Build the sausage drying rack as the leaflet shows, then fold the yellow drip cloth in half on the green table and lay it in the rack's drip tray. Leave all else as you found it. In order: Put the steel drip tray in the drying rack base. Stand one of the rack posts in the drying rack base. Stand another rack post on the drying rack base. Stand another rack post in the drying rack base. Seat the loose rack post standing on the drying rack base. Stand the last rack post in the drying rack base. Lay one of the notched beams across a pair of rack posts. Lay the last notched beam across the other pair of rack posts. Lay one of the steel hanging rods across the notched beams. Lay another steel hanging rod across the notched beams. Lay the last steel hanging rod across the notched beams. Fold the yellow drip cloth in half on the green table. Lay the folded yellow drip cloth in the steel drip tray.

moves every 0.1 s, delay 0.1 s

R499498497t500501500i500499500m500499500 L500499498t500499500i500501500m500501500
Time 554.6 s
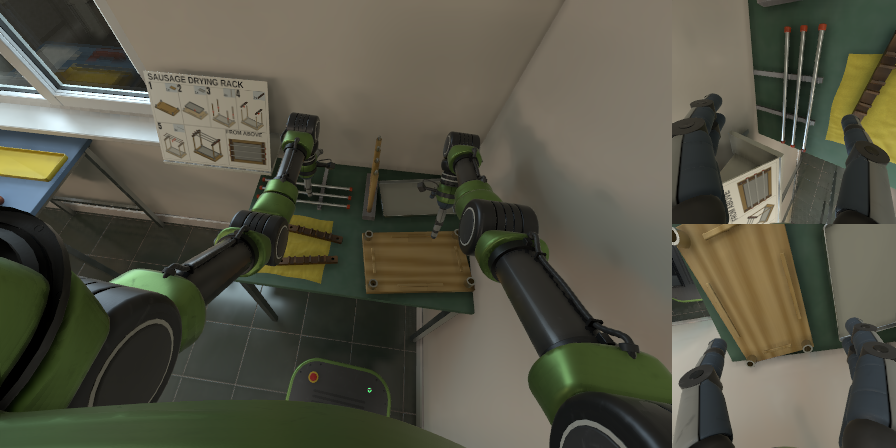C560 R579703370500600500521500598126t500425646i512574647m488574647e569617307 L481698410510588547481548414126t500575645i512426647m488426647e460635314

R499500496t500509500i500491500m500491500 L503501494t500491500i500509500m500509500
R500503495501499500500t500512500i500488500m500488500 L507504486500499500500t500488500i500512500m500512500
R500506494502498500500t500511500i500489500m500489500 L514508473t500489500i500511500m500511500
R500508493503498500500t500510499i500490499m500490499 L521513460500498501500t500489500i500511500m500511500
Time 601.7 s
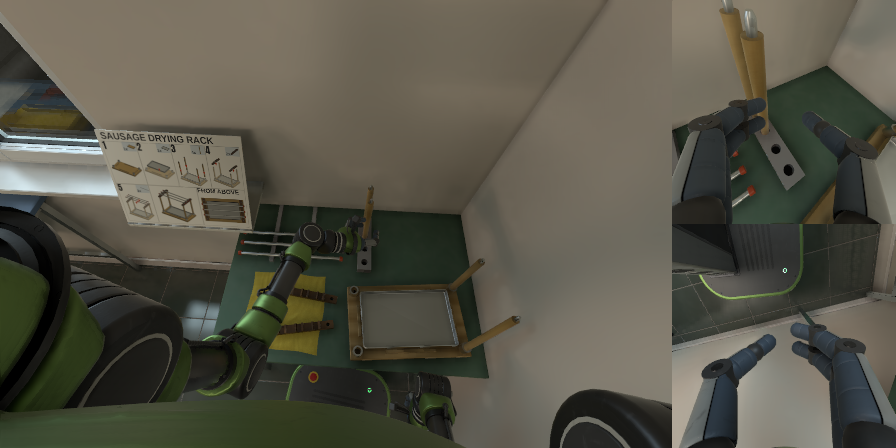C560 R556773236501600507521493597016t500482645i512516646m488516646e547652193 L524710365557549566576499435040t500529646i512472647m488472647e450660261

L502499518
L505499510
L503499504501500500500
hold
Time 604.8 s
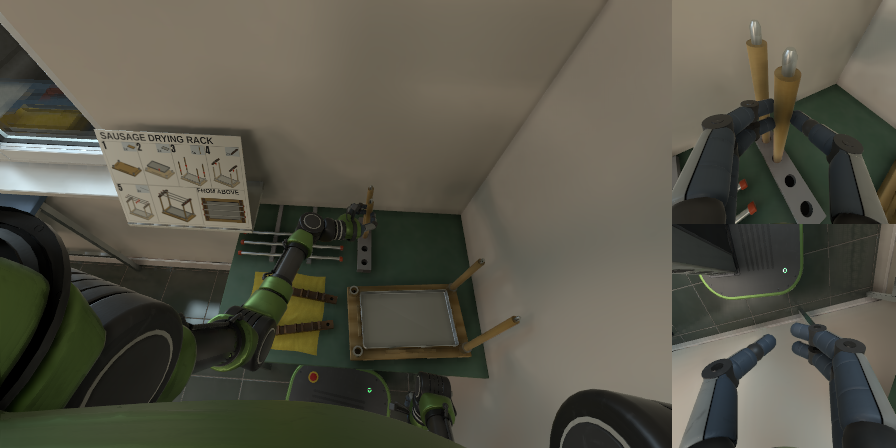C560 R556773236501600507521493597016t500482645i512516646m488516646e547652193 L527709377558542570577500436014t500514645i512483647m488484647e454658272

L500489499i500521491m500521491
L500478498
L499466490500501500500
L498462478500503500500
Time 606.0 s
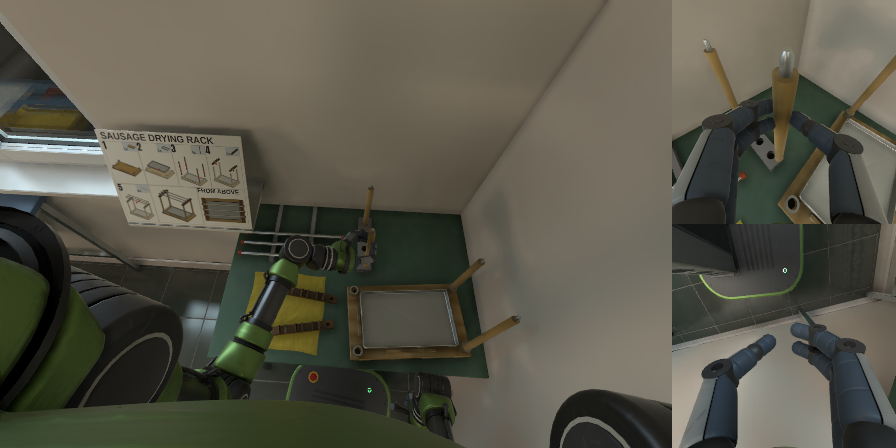C560 R556773236501600507521493597016t500482645i512516646m488516646e547652193 L524695340570543557563502422013t500513644i512483647m488484647e444660244

L492496427500512500500
L492496427500512500500
L491496427500513500500
L490496428500513501500
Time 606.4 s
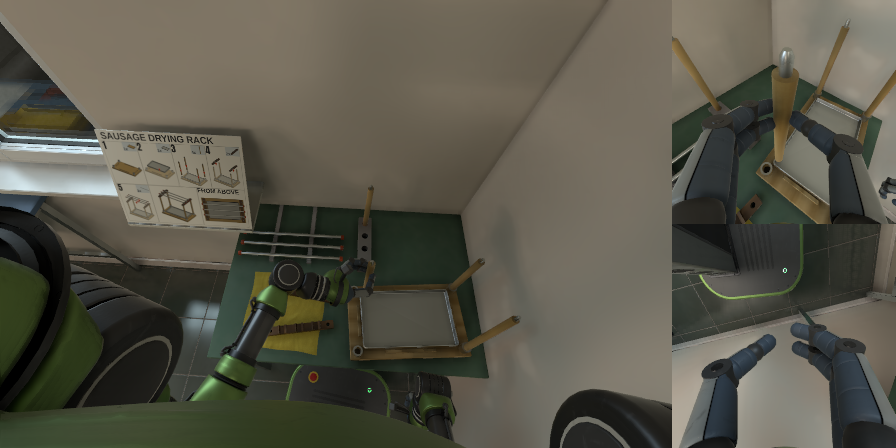C560 R556773236501600507521493597016t500482645i512516646m488516646e547652193 L521694316577543547551503414013t500513644i512483647m488484647e437656229

L489496429499514501500
L488496429499514501500
L488497432499514500500
L488498437499513500500t500478489i500522490m500522490
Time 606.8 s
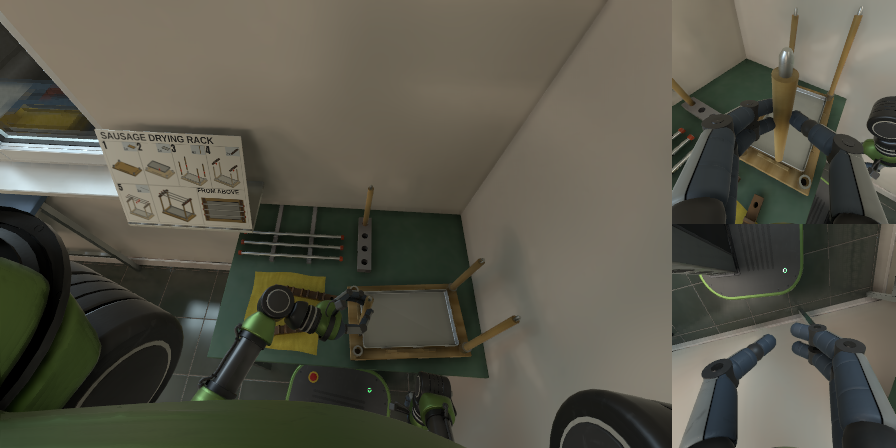C560 R556773237501600507521493597016t500482645i512516646m488516646e547652193 L518693293582545535538503407013t500513644i512483647m488484647e429650216

L490503452500510500500
L493508469
L497510484500503500500
L499508493499502500500
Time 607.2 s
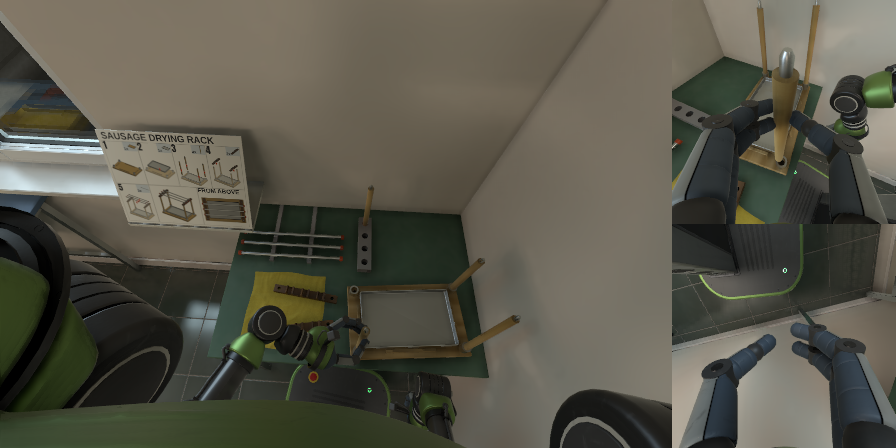C560 R556773237501600507521493597016t500482645i512516646m488516646e547652194 L515694277586545526528503404013t500513644i512483646m488485646e422644208

hold
L500501499
hold
hold
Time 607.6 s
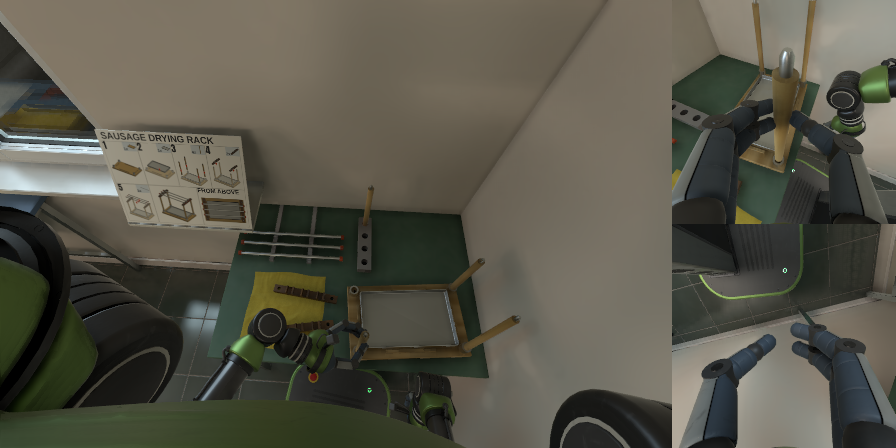C560 R556773236501600507521493597016t500482645i512516646m488516646e547652193 L514695276586545525527502404013t500513644i512483646m488485646e421644208

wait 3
L500500501
L500500502
hold
hold
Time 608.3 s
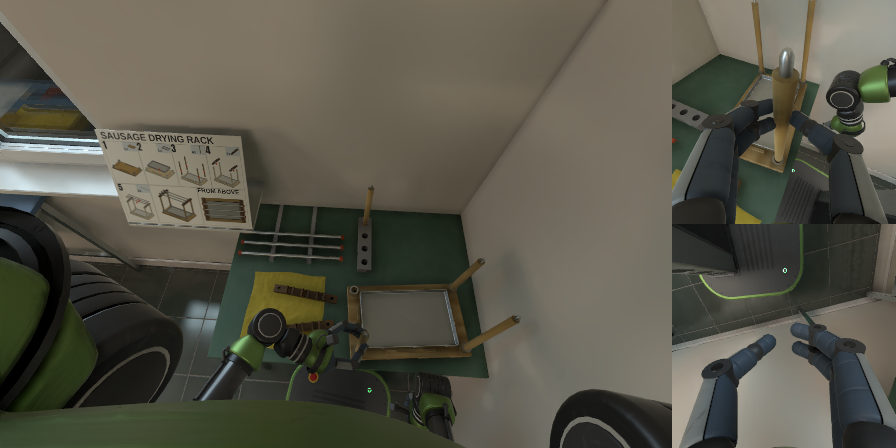C560 R556773237501600507521493597016t500482645i512516646m488516646e547652193 L514695276586545525527502404013t500513644i512483646m488485646e421644208

hold
L500501501
L499503501
L499505501
L499506501
